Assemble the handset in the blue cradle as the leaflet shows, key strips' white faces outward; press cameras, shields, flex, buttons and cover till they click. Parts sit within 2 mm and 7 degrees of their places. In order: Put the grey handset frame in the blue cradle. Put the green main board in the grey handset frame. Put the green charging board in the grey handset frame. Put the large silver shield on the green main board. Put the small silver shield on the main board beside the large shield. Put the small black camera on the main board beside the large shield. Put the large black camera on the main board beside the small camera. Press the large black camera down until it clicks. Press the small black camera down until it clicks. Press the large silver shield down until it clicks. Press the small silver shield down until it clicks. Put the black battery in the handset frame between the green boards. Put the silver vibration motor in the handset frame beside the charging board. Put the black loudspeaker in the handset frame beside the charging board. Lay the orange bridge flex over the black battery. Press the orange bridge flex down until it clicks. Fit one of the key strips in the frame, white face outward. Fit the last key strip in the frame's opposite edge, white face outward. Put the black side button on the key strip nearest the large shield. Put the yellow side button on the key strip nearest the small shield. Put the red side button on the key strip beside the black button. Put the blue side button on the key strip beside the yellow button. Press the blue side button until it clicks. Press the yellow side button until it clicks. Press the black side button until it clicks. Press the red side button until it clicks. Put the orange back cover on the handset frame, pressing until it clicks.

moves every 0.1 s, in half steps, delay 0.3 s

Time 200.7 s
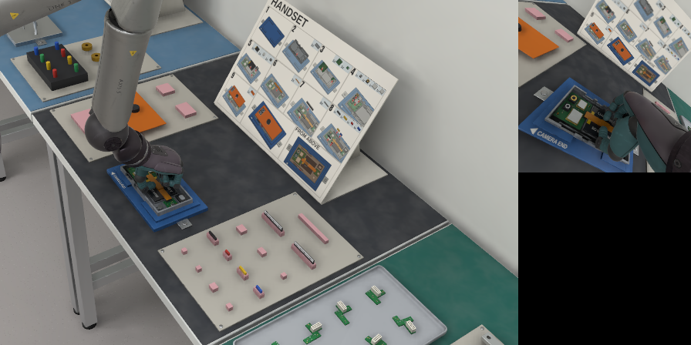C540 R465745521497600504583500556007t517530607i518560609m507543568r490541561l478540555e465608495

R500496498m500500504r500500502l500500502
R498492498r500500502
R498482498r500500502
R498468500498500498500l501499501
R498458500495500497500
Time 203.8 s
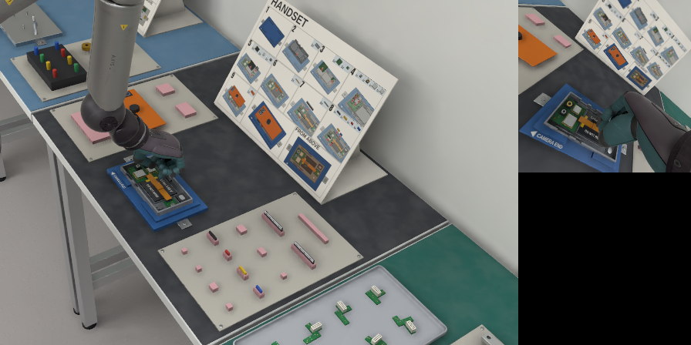C540 R465736522500600500583500556000t525548583i517551625m506544576r490540571l476539565e460598498

R497502494508500487500t499499499
R495502493515500479500
R493502493520500472500t499500499
R490504491523500466500
R490504489524500463500
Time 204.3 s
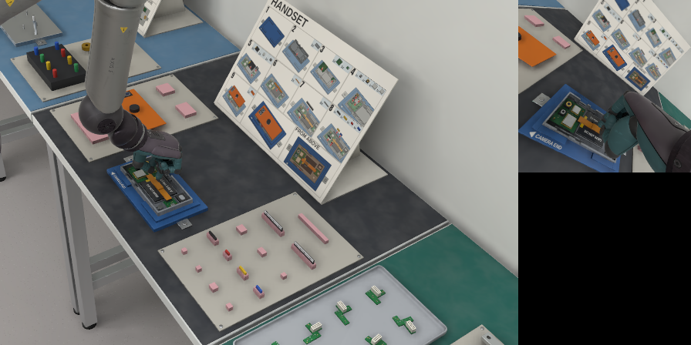C540 R465736521504600503583495556000t522544581i517548624m506544575r490540566l477539559e461601497

R490506489524500463500e525598492
R492504489525500465500
R494504491520498472500
R495504493515498479500
R495510497510500486500
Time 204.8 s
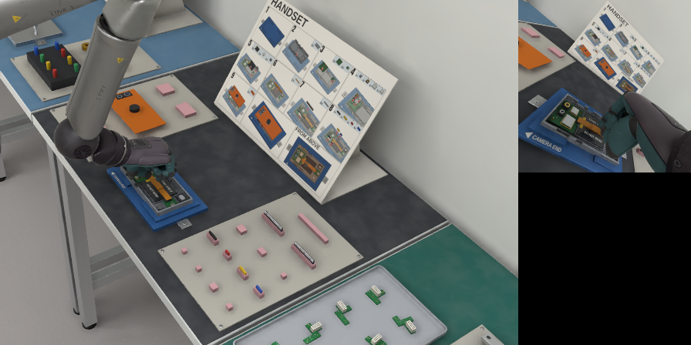C540 R465737520526595518578468554000t521544580i517548624m506544575r490540566l477539559e466618496

R498516498
R498522498
R500522498
R498524498
R500522498i499503501
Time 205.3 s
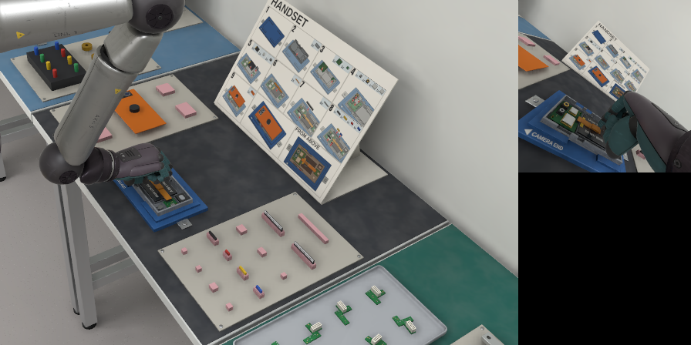C540 R465739520538589526573455550000t521544580i517548624m506544575r490540566l477539559e467629496

R498526498
R500528500i500503501
R502528500
R504526501
R506514501i500499500
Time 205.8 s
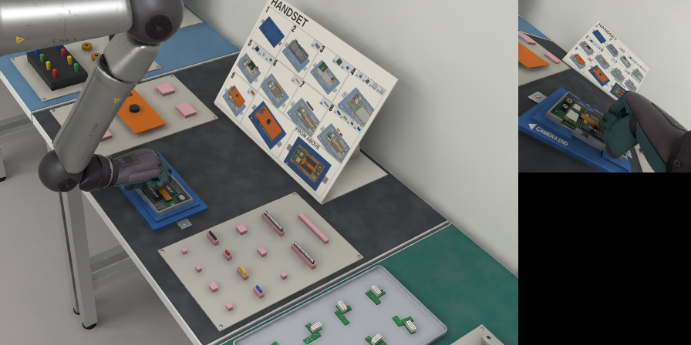C540 R464741520539588527573453550000t521544580i517550625m506544575r490540566l477539559e467632496

R507500503
R507490503i500498499
R504482501i501495498
R500478500i501495498
R498474498i500498500
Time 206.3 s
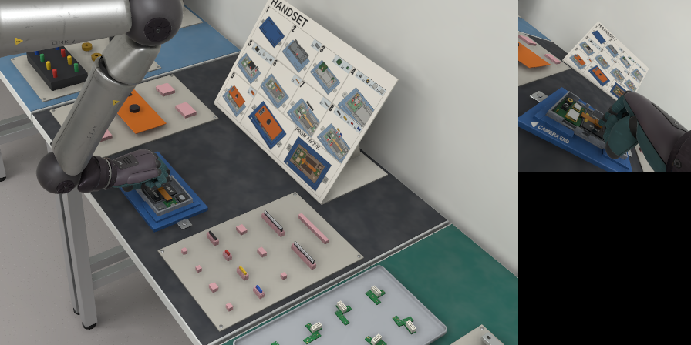C540 R464741520538588527573453550000t521544580i517550625m506544575r490540566l477539559e467631496

R503466495i500501501
R507460495
R513454494
R511456494i500501500
R509468494
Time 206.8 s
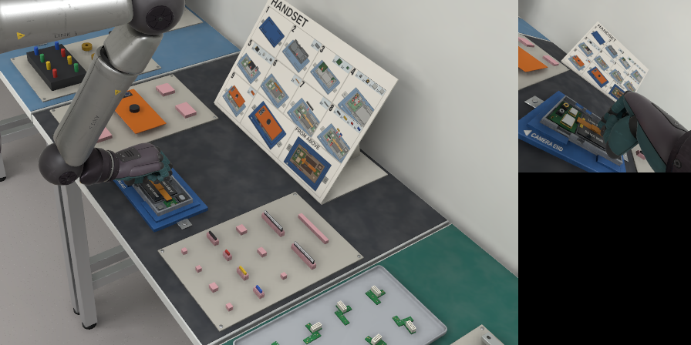C540 R465736520538589526573454550000t521544580i517547624m506544575r490540566l477539559e467625496

hold
Ri499502501
Ri499502501
hold
hold
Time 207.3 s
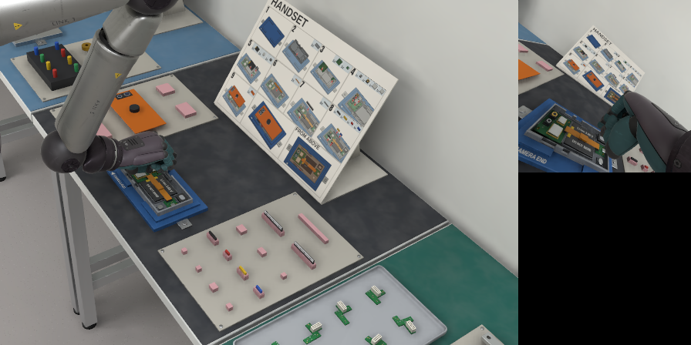C540 R467730519538589526573454550000t521544580i518546624m506544575r490540566l477539559e467618495

Rt500500502i500504501
Rt499498517i498518504m499500511
Rt497482538i500537504m498511532l501500500
Rt495454540i504549500m499541546
Rt496450524i505540497m501554537l501500500
Rt498463505i506526496m502548516
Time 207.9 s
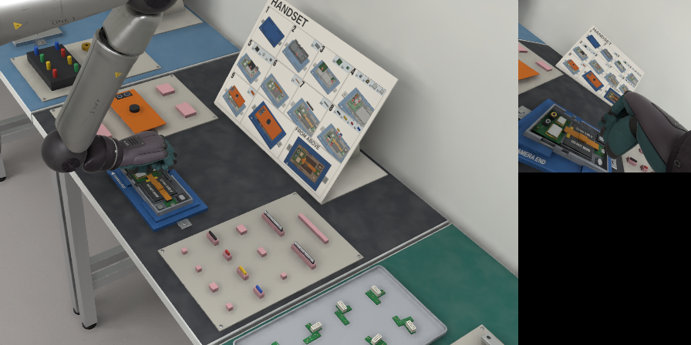C540 R467730519538589526573454550000t520544591i516557627m506543582r490540566l477539559e467618494

Rt499484498i504513497m502526502
Rt500494498
Rm500504499
hold
R500498498t500513502i500491501m500491500
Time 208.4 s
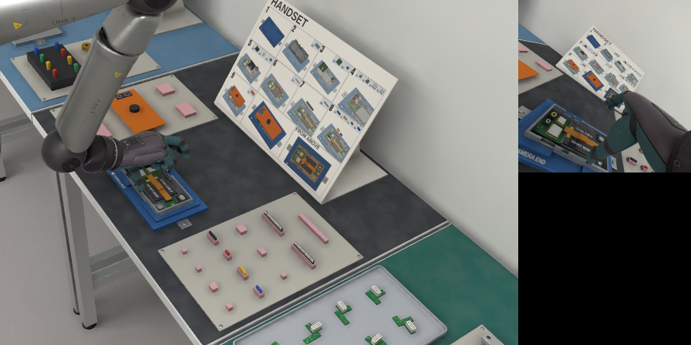C540 R467730519538589526573454550096t515490624i523605624m506604626r490540566l478539559e467618494

R506496497t500518501i500488500m500488500
R513494496498500502500m500488500
R521492492497500505500t500511500i500496498m500488500
R529490491497500505500t499515500i500492499m500488500
R535488488495500507500t500516500i500488500m500488500
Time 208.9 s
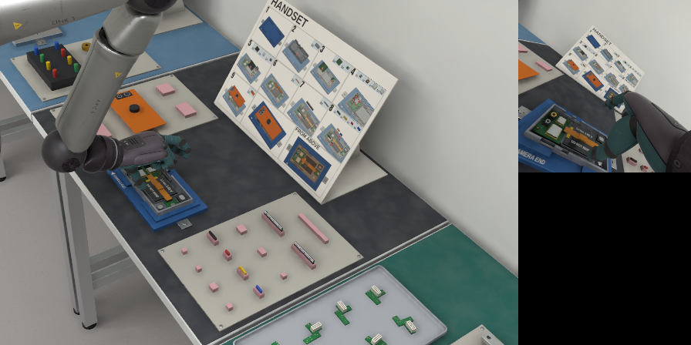C540 R467729519538589526573454550082t515499625i523595627m506598625r490540566l478539559e467618494

R540488487495500507500t500512500i500488500m500488500
R546488486493500509500t500509500i500488500m500488500
R550490485493500509500t500508500i500488500m500488500
R552490483493500509500t500509500i500488500m500488500
R554492483493500509500t500502500i500489500m500495500
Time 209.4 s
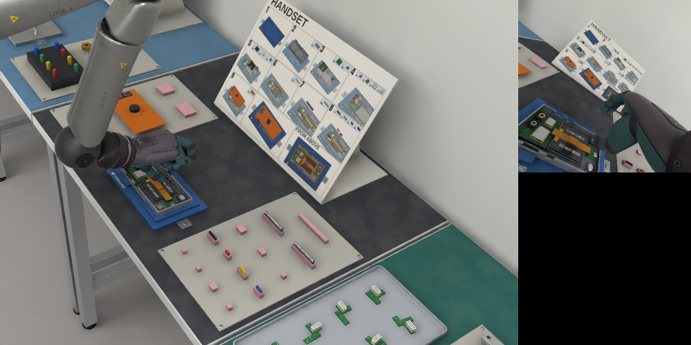C540 R474728517534591523575459552041t515522624i523579625m506577625r490540566l478539559e466609492

R554494483493500509500t500503500i500495500m500495500
R554498483493500509500t500501500i500499500m500498500
R554500483493500509500t500504499i500500499m500497499r500501498l501501498
R554502483493500509500t500501500i500499500r500501500l501500500
R554502485493500509500t500503499i500497499m500498499r500500499l500500499
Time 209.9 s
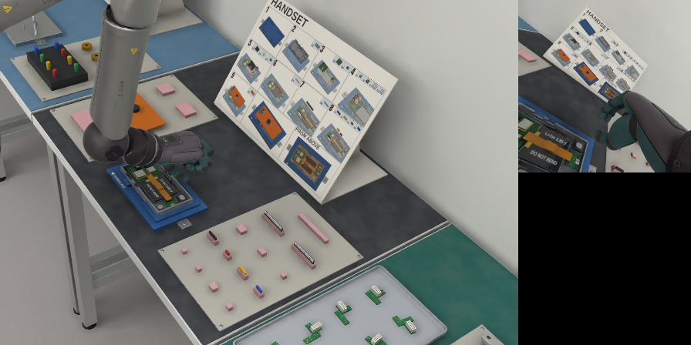C540 R483727514528594519577466553020t515529625i523563625m506565625r490540566l478539559e465602489

R554502485493500509500i500497500r500500498l500500498
R554504485493500509500t500501500i500501500m500501500r500500501l500500501
R554504483493500509500t500502500i500501500m500500501r500500499l501500500
R552506483493500509500i500501500m500499500r500500498l500500499
R552508483493500509500i500499500m500499500
